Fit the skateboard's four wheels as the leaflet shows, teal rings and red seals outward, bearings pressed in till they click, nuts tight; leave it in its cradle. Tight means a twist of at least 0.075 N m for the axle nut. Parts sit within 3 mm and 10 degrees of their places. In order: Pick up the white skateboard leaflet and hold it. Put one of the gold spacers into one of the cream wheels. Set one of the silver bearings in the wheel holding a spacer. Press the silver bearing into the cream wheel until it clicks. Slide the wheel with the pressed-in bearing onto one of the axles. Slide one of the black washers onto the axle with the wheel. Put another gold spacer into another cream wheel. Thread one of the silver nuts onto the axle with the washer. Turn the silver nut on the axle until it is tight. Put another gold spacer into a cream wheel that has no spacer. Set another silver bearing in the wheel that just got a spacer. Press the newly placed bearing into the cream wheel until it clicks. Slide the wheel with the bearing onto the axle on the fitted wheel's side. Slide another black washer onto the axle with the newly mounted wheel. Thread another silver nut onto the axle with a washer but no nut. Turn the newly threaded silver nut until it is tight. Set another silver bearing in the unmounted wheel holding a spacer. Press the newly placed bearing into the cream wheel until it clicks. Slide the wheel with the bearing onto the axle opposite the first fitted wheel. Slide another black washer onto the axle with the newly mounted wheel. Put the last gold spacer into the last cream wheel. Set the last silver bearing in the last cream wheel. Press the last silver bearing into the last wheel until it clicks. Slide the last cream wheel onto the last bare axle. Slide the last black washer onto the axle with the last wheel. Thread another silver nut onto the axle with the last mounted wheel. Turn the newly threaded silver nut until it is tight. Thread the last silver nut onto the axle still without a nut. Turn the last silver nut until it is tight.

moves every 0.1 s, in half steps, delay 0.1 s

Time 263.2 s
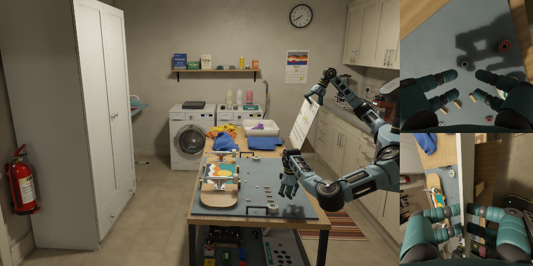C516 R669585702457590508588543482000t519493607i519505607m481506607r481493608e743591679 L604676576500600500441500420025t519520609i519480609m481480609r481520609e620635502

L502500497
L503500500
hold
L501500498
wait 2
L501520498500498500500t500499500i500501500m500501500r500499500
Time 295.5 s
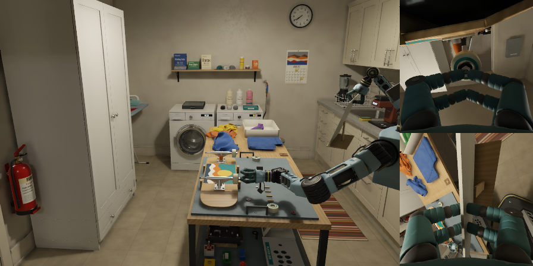C516 R739585713464590525574543449000t519493607i519505607m481506607r481493608e797591663 L547656602401500511489464407003t519509609i519490609m481495607r481505607e613637523

L499518514353500515500
L499522512353500515500
L498524506353502515500
L499526502353502515500
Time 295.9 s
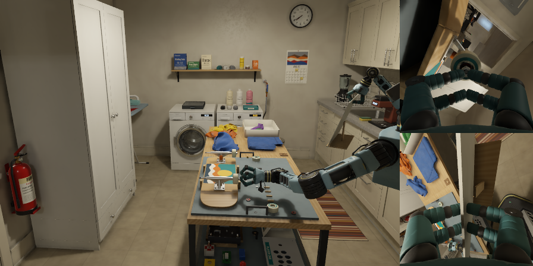C516 R739585714464590525574543449000t519493607i519505607m481506607r481493608e797591663 L547659605401500511496407464003t519509609i519490609m481495607r481505607e611635527

L498526496353502515500
L497524490353500515500
L496522485353500515500
L496518485377500513500
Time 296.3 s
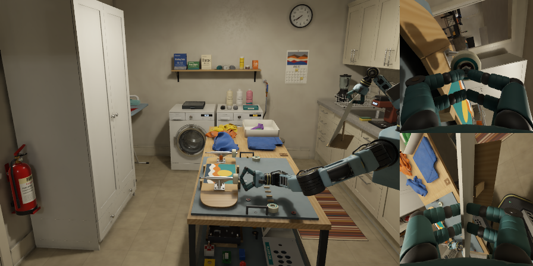C516 R739585714464590525574543449000t519493607i519505607m481506607r481493608e797591663 L547663605401500511505411544003t519509609i519490609m481495607r481505607e610633528

L497510488423500508500
hold
hold
L498500496498500499500
